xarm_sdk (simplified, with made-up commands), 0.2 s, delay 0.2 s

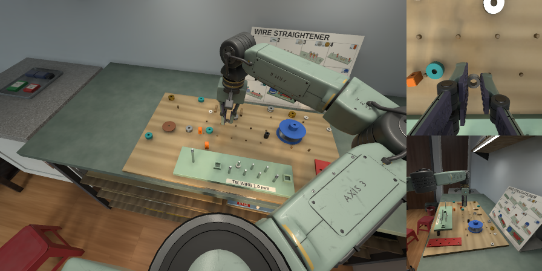R 696 27 854, 2 0 -100, -1 -100 0, 14. Base. Camera 231 16 1315, 62 13 -77, 21 -98 0
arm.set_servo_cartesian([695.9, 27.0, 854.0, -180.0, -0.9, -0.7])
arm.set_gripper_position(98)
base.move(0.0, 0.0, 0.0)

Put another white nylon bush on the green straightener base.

arm.set_servo_cartesian([610.1, -33.0, 861.8, -179.9, 0.0, -5.4])
arm.set_gripper_position(73)
base.move(-0.1, -0.2, 0.0)
